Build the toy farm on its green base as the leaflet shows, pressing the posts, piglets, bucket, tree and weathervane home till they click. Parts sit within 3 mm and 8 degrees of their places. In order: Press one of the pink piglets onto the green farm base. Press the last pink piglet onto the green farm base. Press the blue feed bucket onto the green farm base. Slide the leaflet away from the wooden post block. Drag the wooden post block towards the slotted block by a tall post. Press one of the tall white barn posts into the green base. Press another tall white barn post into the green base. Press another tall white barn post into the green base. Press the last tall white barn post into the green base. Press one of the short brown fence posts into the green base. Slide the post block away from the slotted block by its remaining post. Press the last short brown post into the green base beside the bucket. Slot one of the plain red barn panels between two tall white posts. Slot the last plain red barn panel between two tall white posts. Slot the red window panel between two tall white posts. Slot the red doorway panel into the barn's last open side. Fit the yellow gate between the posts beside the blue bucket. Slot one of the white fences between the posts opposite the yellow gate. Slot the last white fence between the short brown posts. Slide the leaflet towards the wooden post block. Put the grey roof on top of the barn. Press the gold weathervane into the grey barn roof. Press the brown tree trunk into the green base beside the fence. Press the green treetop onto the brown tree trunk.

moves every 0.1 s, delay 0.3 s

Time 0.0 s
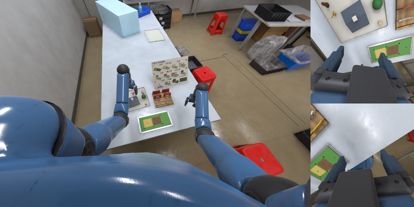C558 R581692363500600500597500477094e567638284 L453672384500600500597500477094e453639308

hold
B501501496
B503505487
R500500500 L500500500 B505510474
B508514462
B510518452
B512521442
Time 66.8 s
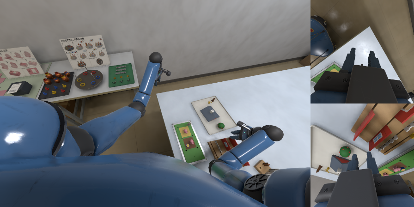C558 R641686297487597518452510413025e581650247 L507653393505599511554488583037e477627318

R535501451494479493500
R533502451497480495500
R532501452499479497500
R534501453499477498500
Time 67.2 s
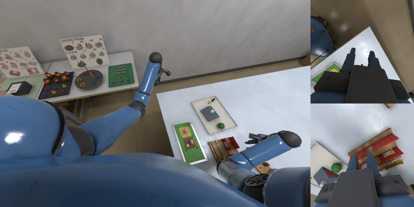C558 R659686278496600502483502401025e589647247 L507653393505599511554488583037e477627318

R536503455499476499500
R536505458499475499500
R533505461500475499500
R525504471500481499500
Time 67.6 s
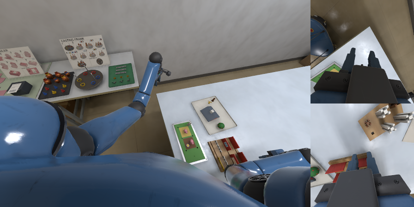C558 R674687257499600501517501402025e596645242 L508653393505599511554488583037e477627318

R516503482499488499500
R508501491499494499500
hold
hold
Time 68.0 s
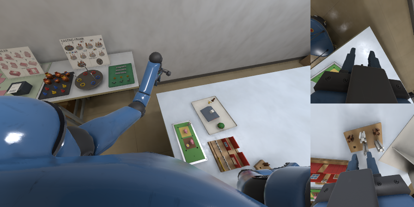C558 R686689242500600501548501412025e606640237 L507653393505599511554488583037e477627318

hold
R500508500500499500500
R499517500
R499519500
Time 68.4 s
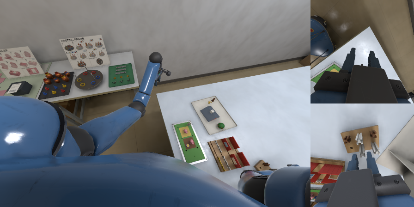C558 R688689240500600500550500414025e608639236 L507653393505599511554488583037e477627318

R500517500
R500511500
hold
hold
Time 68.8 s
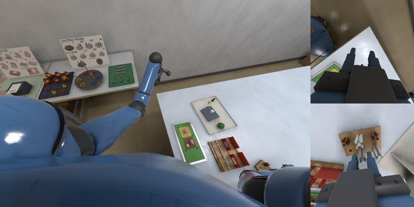C558 R687696240500600500551500414025e608639236 L507653393505599511554488583037e477627318

R499499500500500500475
hold
R500500500
hold
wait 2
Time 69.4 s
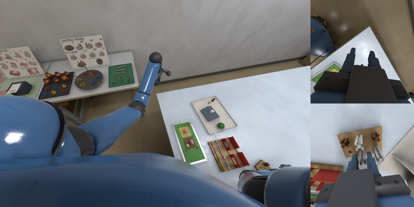C558 R687698240500600500551500414025e607639236 L507653393505599511554488583037e477627318

hold
hold
R500490500
R498481501
R491475509
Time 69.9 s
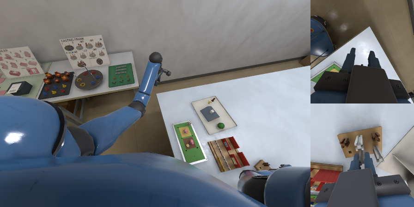C558 R687698240500600500551500414015e608639236 L507653393505599511554488583037e477627318

R481473518500501500500
R471473527500503499500
R463476534501503497500
R460479537502503494500
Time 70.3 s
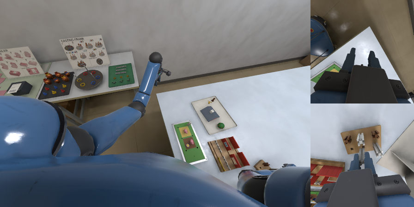C558 R686691242500600500551500414015e606640236 L507653393505599511554488583037e477627318

R460481537503503492500
R459484537504503493500
R458488538505503494500
R456493538505503496500
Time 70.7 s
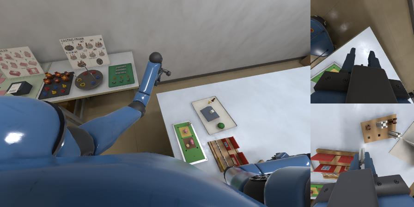C558 R671680256507600501547498412015e593646240 L507653393505599511554488584037e477627318

R454496537505503498500
R453498536505503500500
R451500535504503502500
R450501533504503503500
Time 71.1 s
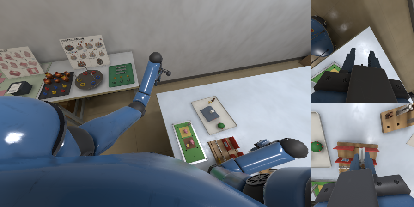C558 R652674273517598506543499410015e577651241 L507653393505599511554488583037e477627318

R449503531504503503500
R448505530504502503500
R447507529503502504500
R447508527502503506500
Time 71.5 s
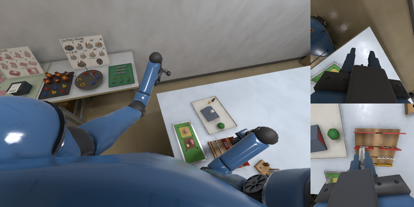C558 R631674288516598511538504408015e565653238 L507653393505599511554488583037e477627318

R446509525500503506500
R445509524500503506500
R445510523501503505500
R445510521500503505500
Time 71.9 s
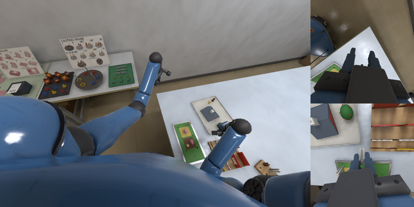C558 R608676301512598514534510406015e559654234 L508653393505599511554488583037e477627318

R444510520498503505500
R443511519497503505500
R445513518496503504500
R450520516495503503500
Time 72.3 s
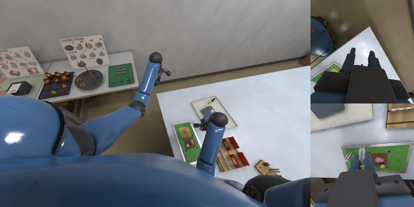C558 R584680311506599513529511405015e558654233 L507653393505599511554488583037e477627318

R456527513493502502500
R468524509494501502500
R481517505496501501500
R492509502
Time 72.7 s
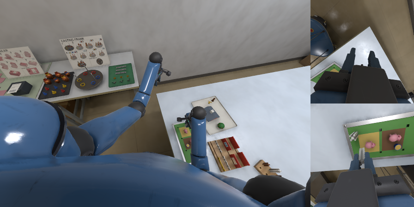C558 R560687319501600507523506403015e558653239 L507653393505599511554488583037e477627318

hold
R499500500
hold
R500500500
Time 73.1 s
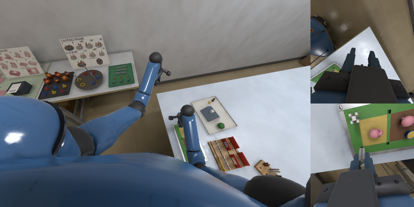C558 R551695321500600500522500402015e557653243 L508653393505599511554488583037e477627318

hold
R500502500
R500506499
R500509499
R500509500
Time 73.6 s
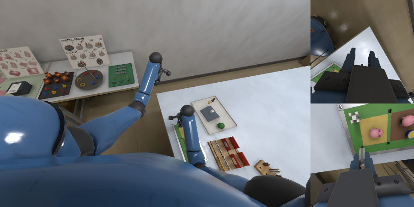C558 R551695321500600500522500402015e557653244 L507653393505599511554488583037e477627318

R500509500
R500509500
R500507500
hold
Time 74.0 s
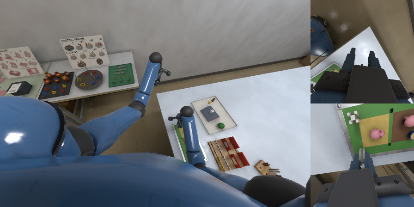C558 R551698321500600500522500402015e557653243 L507653393505599511554488583037e477627318

hold
hold
hold
R501503501500500500510
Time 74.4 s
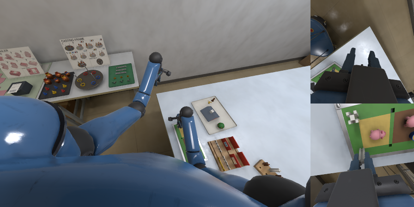C558 R551700322500600500522500402015e557653244 L508653393505599511554488583037e478627319

R501501502
hold
hold
hold
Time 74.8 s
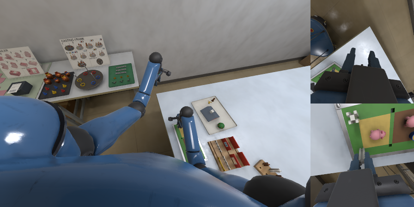C558 R551700322500600500522500402015e557653243 L508653393505599511554488583037e477627319

hold
R500499500
hold
hold
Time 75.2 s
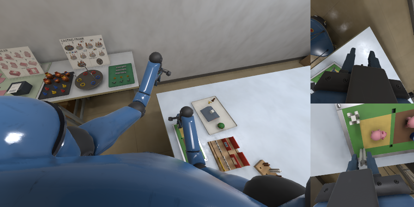C558 R551700322500600500522500402025e557653243 L507653393505599511554488583037e477627318

hold
R500490500
R502480499500501500500
R510472495502503500500
R521470490504505500500
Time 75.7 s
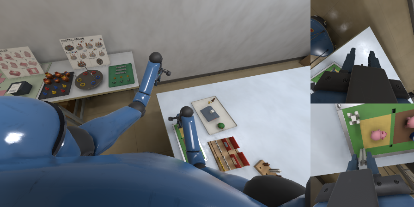C558 R551700322500600500522500402025e557653243 L508653393505599511554488583037e477627318

R536480482504508500500
R548491476502511500500
R553497473502513499500
R554498473502513498500
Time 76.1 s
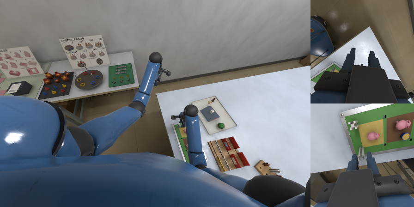C558 R556689320500600503518503402025e558653241 L508653393505599511554488584037e477627318

R554498472501513498500
R553499472500513499500
R553499471499513499500
R553499470499513498500
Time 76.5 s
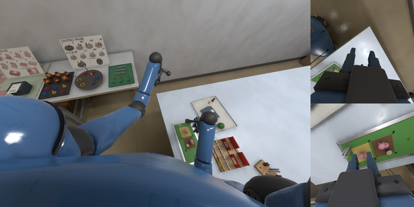C558 R578686309501600507500507400025e557654232 L507653393505599511554488583037e477627318

R553499470499513498500
R553500469499513498500
R552500469499513498500
R552500468499513499500
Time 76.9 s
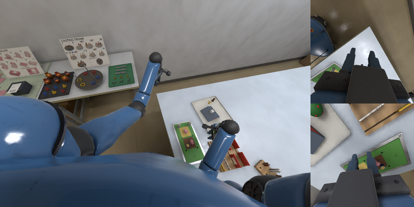C558 R601685296503600507480507402025e556654230 L507653393505599511554488583037e477627318

R552500467499513499500
R551501466498513500500
R550502466498513501500
R550502466498513501500
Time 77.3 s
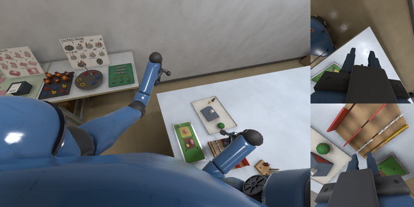C558 R624685282506600506461507408025e560654234 L507653393505599511554488583037e477627318

R549502465498512501500
R549503464498513502500
R548503464499513503500
R548503464499513503500
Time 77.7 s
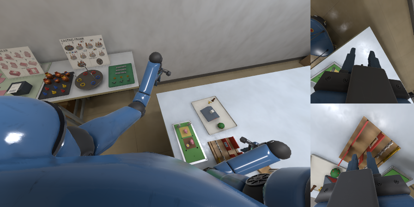C558 R646685267505600503444505417025e572652238 L507653393505599511554488583037e477627318

R548503464499513502500
R548503464499512500500
R547504464499512499500
R543504466499512499500
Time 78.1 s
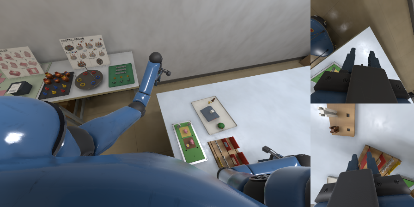C558 R667687251500600501429501430025e590648238 L507653393505599511554488583037e477627318

R533503474500509499500
R522502483500506499500
R511501492
R503499497
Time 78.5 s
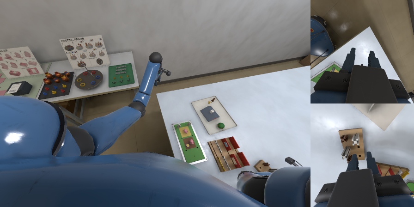C558 R687689236499600500417499444025e608639234 L507653393505599511554488583037e477627318

hold
hold
R499509500500501500500
R499517500
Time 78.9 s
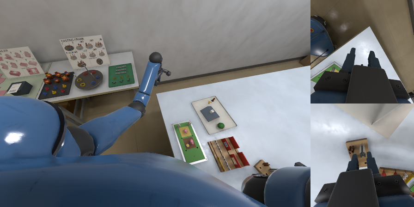C558 R693689231500600500414500448025e613635232 L507653393505599511554488583037e477627318

R500519500
R500517500
R499511500
hold
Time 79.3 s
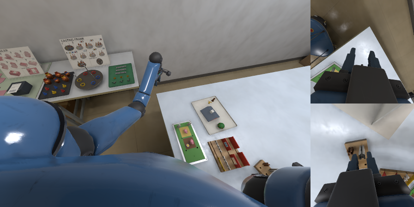C558 R693693231500600500414500449025e613635232 L507653393505599511554488583037e477627318

hold
R500499500500500500475
hold
hold
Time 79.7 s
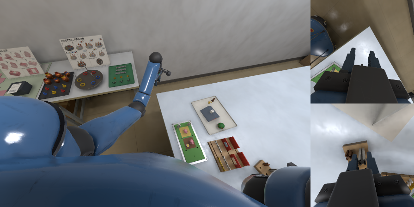C558 R692698231500600500414500449025e612636232 L507653393505599511554488583037e477627318

hold
hold
hold
hold
hold
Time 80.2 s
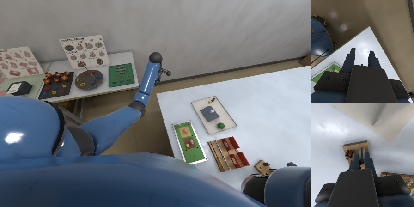C558 R692698231500600500414500449015e613635232 L507653393505599511554488583037e477627318

R500490500
R499481502
R491475509500501500500
R481472518500502500500
R472473529500503499500
R464477537501503498500
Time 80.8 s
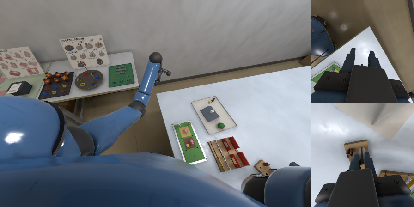C558 R692693232500600500414500449015e612636232 L507653393505599511554488583037e477627318

R461481540501503496500
R461483541502504494500
R460485540504504493500
R458488539505503492500
